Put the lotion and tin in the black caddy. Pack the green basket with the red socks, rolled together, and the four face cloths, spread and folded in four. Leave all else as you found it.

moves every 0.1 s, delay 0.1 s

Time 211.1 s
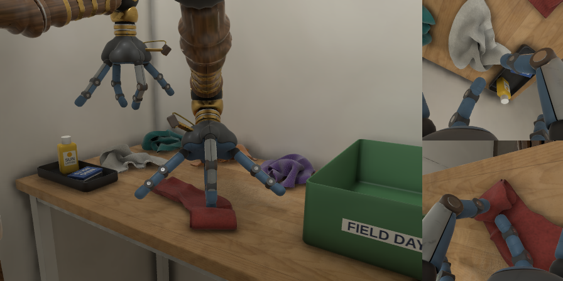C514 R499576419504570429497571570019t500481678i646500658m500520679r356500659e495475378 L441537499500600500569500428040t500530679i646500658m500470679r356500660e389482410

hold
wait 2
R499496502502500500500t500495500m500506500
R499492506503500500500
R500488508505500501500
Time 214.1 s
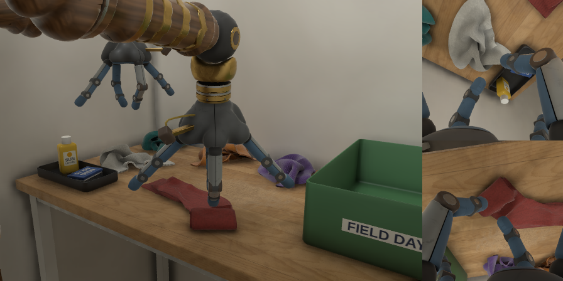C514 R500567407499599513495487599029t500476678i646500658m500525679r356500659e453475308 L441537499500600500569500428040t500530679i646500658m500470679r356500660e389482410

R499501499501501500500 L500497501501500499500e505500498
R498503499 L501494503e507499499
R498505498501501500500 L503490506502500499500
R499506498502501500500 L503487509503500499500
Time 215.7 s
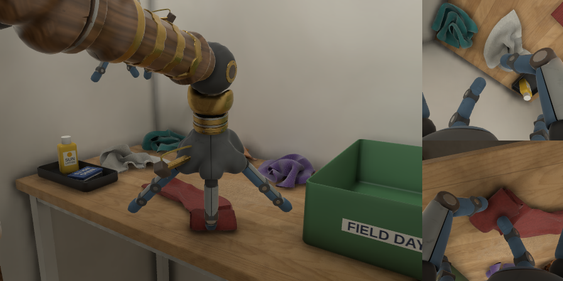C514 R499579407500598520498480598029t500476678i646500658m500525679r356500659e452474306 L448517516509598515569505428040t500530679i646500658m500470679r356500660e404479414

R500505499 L503490507502500499500
R500504499 L502493504502500499500
L500496502
hold
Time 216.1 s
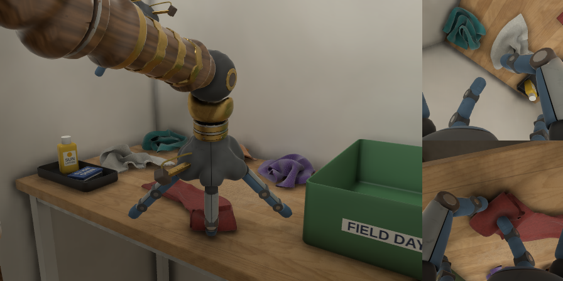C514 R499581407500598520498480598029t500476678i646500658m500525678r356500659e452475307 L449513520511598518569506428040t500530679i646500658m500470679r356500660e408478415

hold
Rm501500501
Rt500502501m501498501r498500498
R500500500t500504500m500495500
R500501501t500505500m500494500
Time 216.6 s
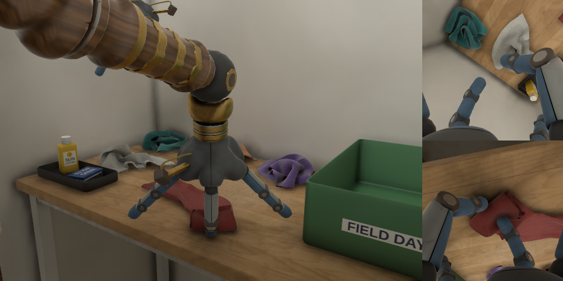C514 R499581407500598520498480598028t500476679i646500658m500524679r356500660e452475307 L449512521511598518569506428040t500530679i646500658m500470679r356500660e408478415

R499501501t500505500m500494500
R499501501t500505500m500494500
R499501501t500505500m500494499
R499502501t500505500m500493499
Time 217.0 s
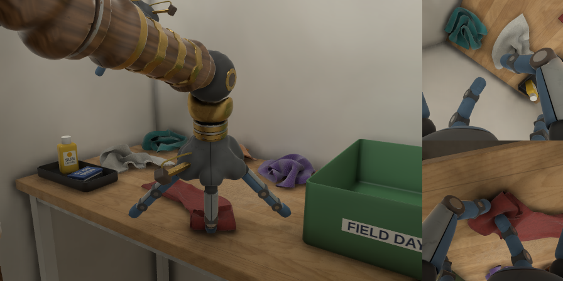C514 R499581408500598521498479598017t500482679i646500658m500519680r357500660e453475307 L449512521511598518569506428040t500530679i646500658m500470679r356500660e408478415

R500502501t500505500m501499499
R500502500t500505500
R499502500t500506500
R499502501t500506499
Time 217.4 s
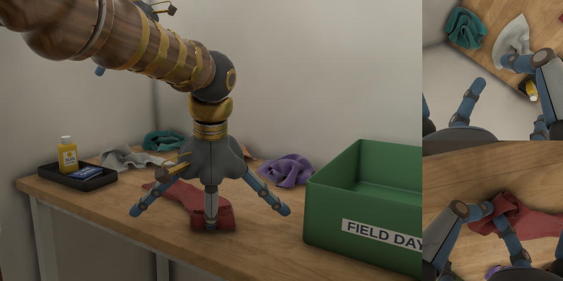C514 R499582409500598521498479598008t500488679i646500658m500516678r357500660e453475308 L449512521511598518569506428040t500530679i646500658m500470679r356500660e408478415

Rt500506499m500501501
Rt500507500
Rt500508498m500496498
Rt500515490i496500503m501481490r501500500
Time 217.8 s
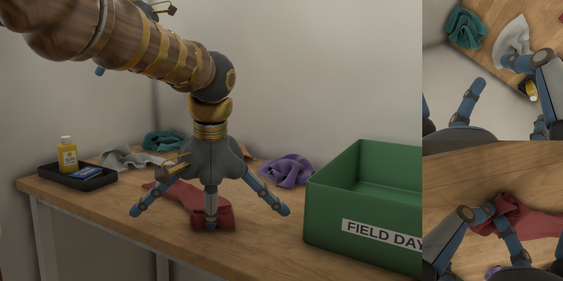C514 R499582409500598520498480598004t500493681i646500658m499516678r357500660e453475308 L449512520511598518569506428040t500530679i646500658m500470679r356500660e408478415

Rt500522483i493500506m501470481r504500504
Rt500524482i492500506m500467478r507500506
Ri492500506r507500505
Ri492500506r507500505
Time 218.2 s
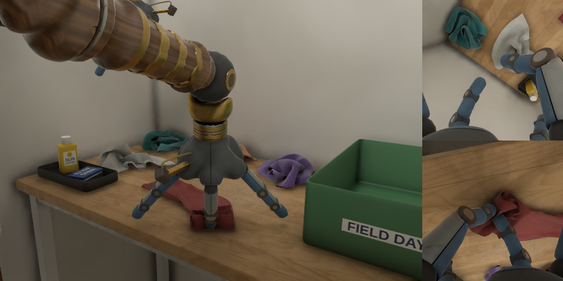C514 R499582409500598520498480598000t500494680i640500663m500514677r362500664e453476308 L449512521511598518569506428040t500530679i646500658m500470679r356500660e408478415

Ri492500505r507500505
Ri492500505r507500505
Ri492500505r505500503
R500500500499500500500i492500505r501500501
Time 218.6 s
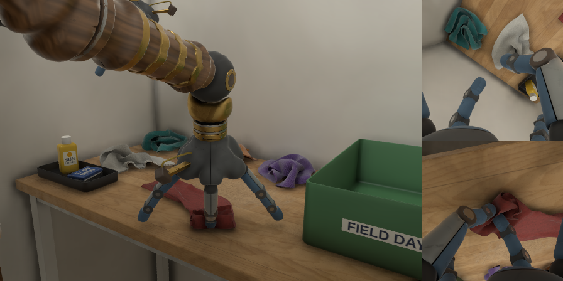C514 R499582409500598520498480598000t500494680i630500670m500514677r370500671e453475308 L449512520511598518569506428040t500530679i646500658m500470679r356500660e408478415

R500499501497500500500i491500505r499500499
R499497502496499500500i493500504
R499495503495498500500i495500502
R499494504493497500500i496500501
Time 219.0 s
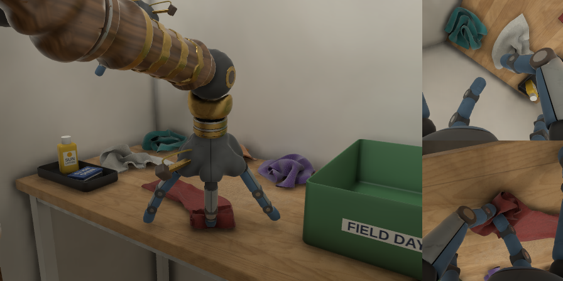C514 R499581409500598518498482598000t500494680i621500675m500514677r375500674e455476310 L449512520511598518569506428040t500530679i646500658m500470679r356500660e408478415

R499493504492497500500i497500501
R499493504493498499500
R499493504493498499500
R499493504492497500500
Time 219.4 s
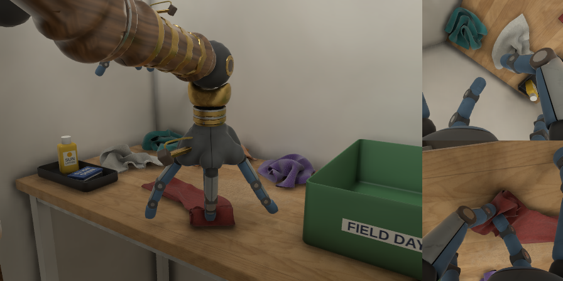C514 R498579411500600508494492600000t500494680i616500677m500513677r376500674e458478314 L449512521511598518569506428040t500530679i646500658m500470679r356500660e408478415

R499493504492497500500
R499494505493497500500
R498494507493498500500
R498495507492498499500
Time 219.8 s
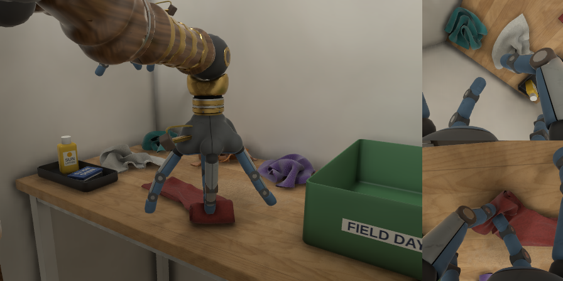C514 R498576412501600497490503599000t500494680i616500677m499513677r376500674e464480320 L449512521511598518569506428040t500530679i646500658m500470679r356500660e407478415

R498495507492497499500
R498495508493497499500
R498496508493498499500
R498496508493498499500
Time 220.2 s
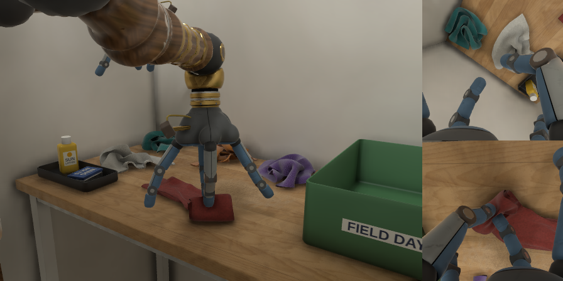C514 R497573416503599484486516598000t500493680i616500677m499513677r376500674e470482328 L449512521511598518569506428040t500530679i646500658m500470679r356500660e407478415

R498495508493497500500
R498496508492497500500
R498497508492497499500
R498498507493498498500
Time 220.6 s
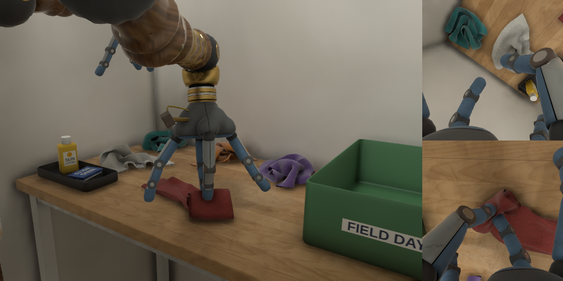C514 R497572420505596473482527595000t500493680i616500677m499513677r376500674e476483338 L449512521511598518569506428040t500530679i646500658m500470679r356500660e407478415

R498499507493498499500
R498500507493497499500
R498500508493497499500
R498500508493498499500
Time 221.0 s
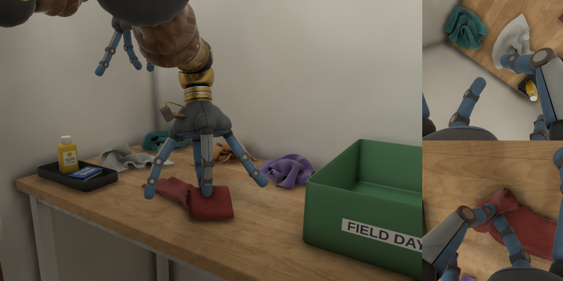C514 R496571423509592463479538590000t500493680i616500677m499513677r376500674e482483347 L449512521511598518569506428040t500530679i646500658m500470679r356500660e407478415

R498500508494498498500
R498501507494497498500
R498501507493497499500
R498502507493498499500
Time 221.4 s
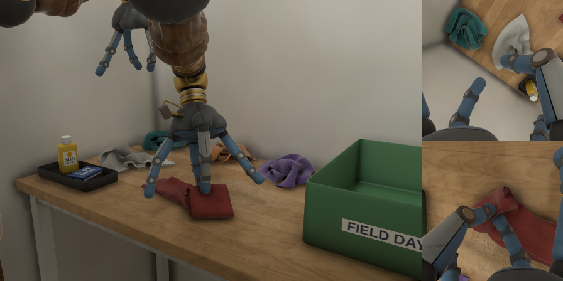C514 R495572426514588454477548585000t500493680i616500677m499513677r376500674e487481358 L449512521511598518569506428040t500530679i646500658m500470679r356500660e407478415

R498504506494497499500
R498507505494496499500
R498507505494496498500
R498507505495497498500
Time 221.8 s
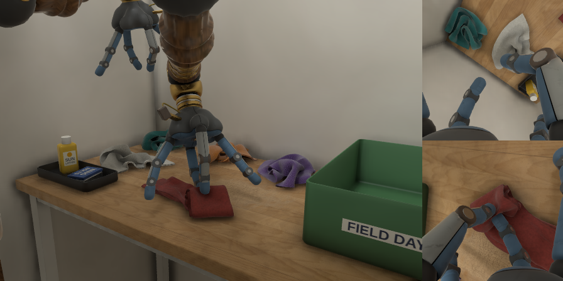C514 R495574429518582445474558578000t500493680i616500677m499512677r376500674e491478371 L449512521511598518569506428040t500530679i646500658m500470679r356500660e407478415

R499506504496497499500
R499504502497497499500
R499502501 L500499498
R499501500499500500500
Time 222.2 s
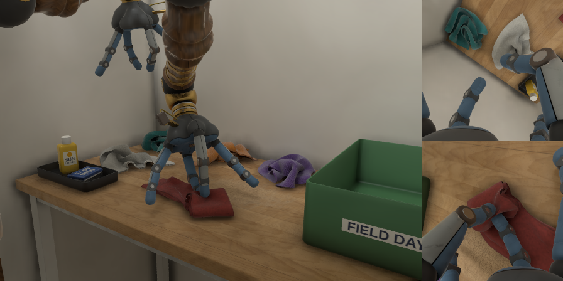C514 R495576431523577441472564572000t500493680i616500677m499512677r376500674e491474381 L449512521511598518569506428040t500530679i646500658m500470679r356500660e407478415

R500500499
hold
hold
hold
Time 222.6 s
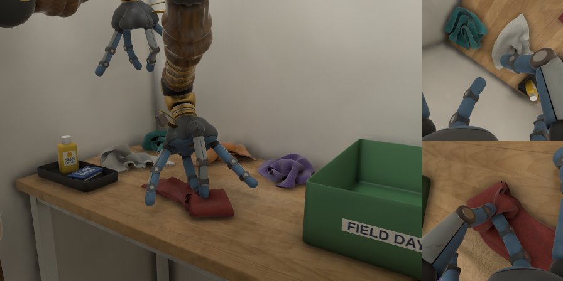C514 R494577431524576440472565571000t500493680i616500677m499512677r376500674e491473383 L449512520511598518569506428040t500530679i646500658m500470679r356500660e407478415

hold
R500500498
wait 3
Rt500523484i503500499m501474482r496500498
R500498499t500509491i514500492m501486491r487500491
Rt500491500i521500487m501501500r481500486
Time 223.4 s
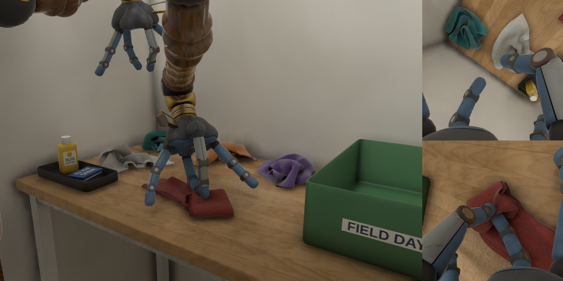C514 R494577431524576440472565571000t500493680i618500676m499512677r374500673e491473383 L449512521511598518569506428040t500530679i646500658m500470679r356500660e407478415

R500498499t500489499i521500486m501507502r486500490
Rt500491500m501509504r492500493
Ri508500494r495500495
R499498500t500499500i505500496m500502501r495500496
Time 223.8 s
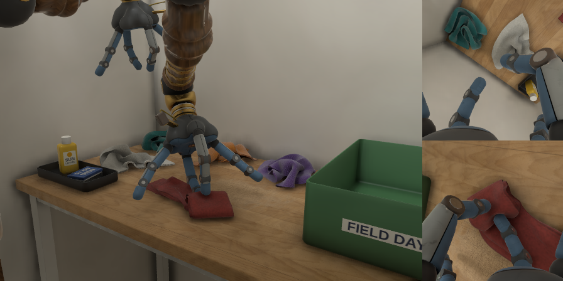C514 R494577431524576440472565571015t500482679i639500663m500517678r359500662e491473383 L449512521511598518569506428040t500530679i646500658m500470679r356500660e407478415

Ri504500497r492500493
Ri503500498r495500496
Ri503500498r497500497
hold
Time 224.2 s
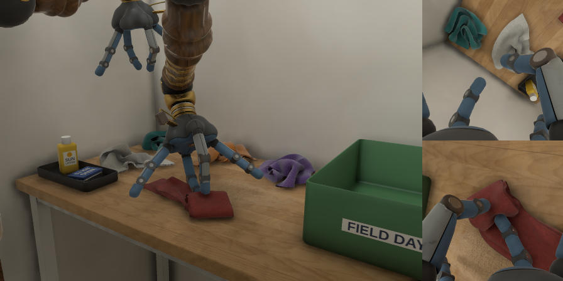C514 R494576432524576440472565571018t500481679i645500658m500519679r355500658e491473383 L449512521511598518569506428040t500530679i646500658m500470679r356500660e407478415

hold
R499496501502500501500t500495500m500506500
R498492504503500501500
R497489506504500501500
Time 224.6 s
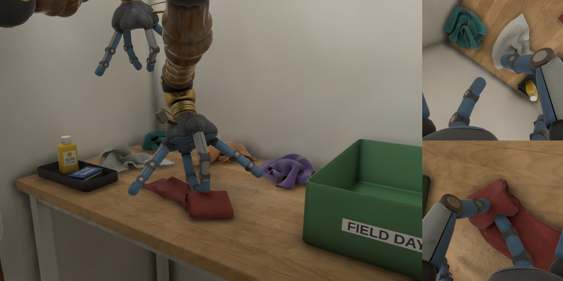C514 R494575433523577441471563572023t500478679i647500657m500521679r354500658e491473382 L449512521511598518569506428040t500530679i646500658m500470679r356500660e407478415

R497488508505500502500t500498500
R498489505507500503500
R499490500509500503500
R501492496510500504500
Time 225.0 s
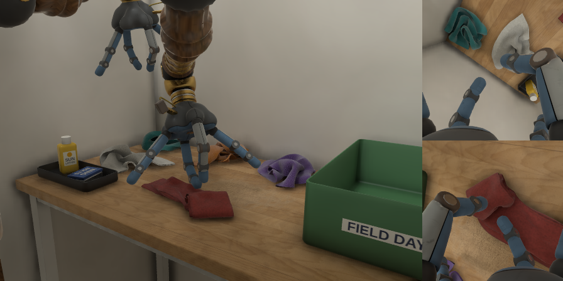C514 R493571436521582447470557577029t500475679i646500657m500524679r354500658e491476376 L449512521511598518569506428040t500530679i646500658m500470679r356500660e407478415

R502494493510499504500
R502494492509499503500
R502494493509500503500
R502495493510500503500
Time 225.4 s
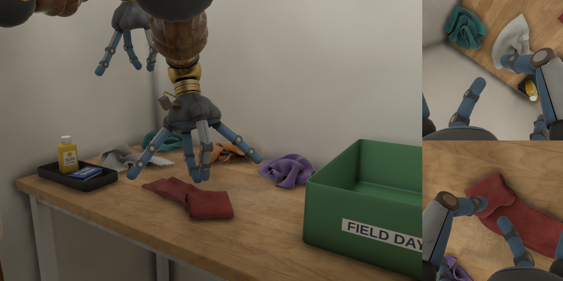C514 R493568434515591461466542584030t500475679i646500657m500524679r354500658e488480360 L449512520511598518569506428040t500530679i646500658m500470679r356500660e407478415

R503496491510500503500
R503498490510500504500
R504499489510500504500
R504499488510500503500
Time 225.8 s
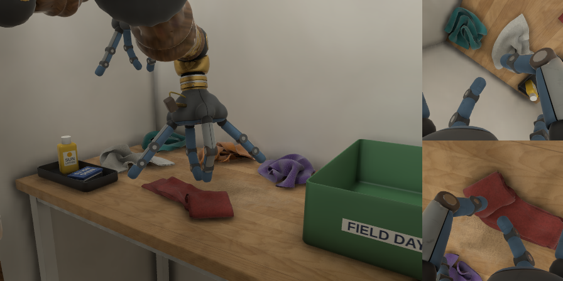C514 R495567431508597477464524590030t500475679i646500657m500524679r354500658e481483346 L449512520511598518569506428040t500530679i646500658m500470679r356500660e407478415

R504500487510500503500
R504500488510500503500
R504500488510500503500
R504500488510500503500e478496477
